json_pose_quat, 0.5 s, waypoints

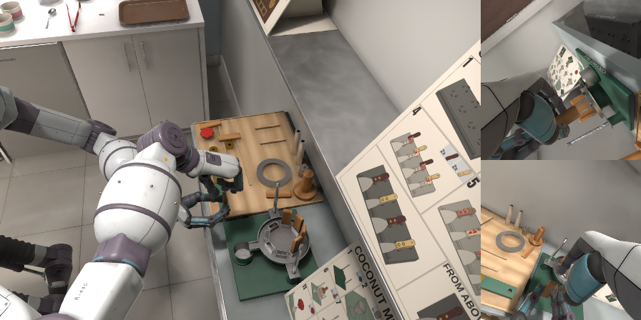R 735 -122 218, 8 0 -100, 99 -12 8, 14, tips 21 34 153, 23 82 155, 9 55 92. L 723 -123 148, 100 -1 0, 1 100 0, 21, tips 22 -38 153, 30 -80 154, 6 -79 154. Base. Camera 633 -705 1027, 16 63 -76, 98 -22 2
{"right": {"position": [0.735, -0.122, 0.218], "rotation": [0.030, 0.748, 0.662, 0.030], "gripper": 0.014, "thumb": [0.021, 0.034, 0.153], "index": [0.023, 0.082, 0.155], "middle": [0.009, 0.055, 0.092]}, "left": {"position": [0.723, -0.123, 0.148], "rotation": [0.706, 0.003, 0.708, -0.002], "gripper": 0.021, "thumb": [0.022, -0.038, 0.153], "index": [0.030, -0.080, 0.154], "middle": [0.006, -0.079, 0.154]}, "base": [0.000, 0.000, 0.000]}

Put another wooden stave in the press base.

{"right": {"position": [0.736, -0.121, 0.192], "rotation": [0.058, 0.746, 0.663, 0.011], "gripper": 0.002, "thumb": [0.021, 0.042, 0.153], "index": [0.024, 0.072, 0.155], "middle": [0.009, 0.055, 0.093]}, "left": {"position": [0.724, -0.123, 0.148], "gripper": 0.007, "thumb": [0.023, -0.048, 0.151], "index": [0.030, -0.074, 0.152], "middle": [0.006, -0.075, 0.153]}}
